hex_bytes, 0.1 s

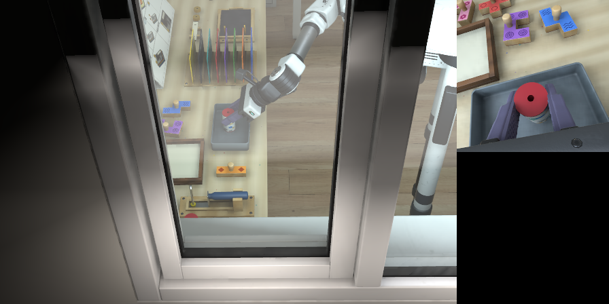R -86 1381 1437, -74 67 8, 11 0 99, 33. Base. Camera 1433, -4 73 68, 100 6 0

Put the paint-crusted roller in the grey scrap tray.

8008008008008008007E1800800800
